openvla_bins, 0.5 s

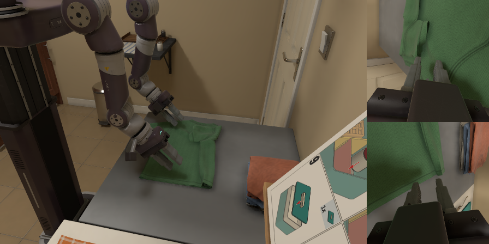R -30 125 820, 66 67 34, 73 -47 -50, 32. L -23 -7 1072, 69 71 14, -68 56 46, 28. Base. Camera 1424, 1 -84 -54

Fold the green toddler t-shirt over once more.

122 127 129 128 123 135 96 121 124 128 132 123 135 83 128 128 128
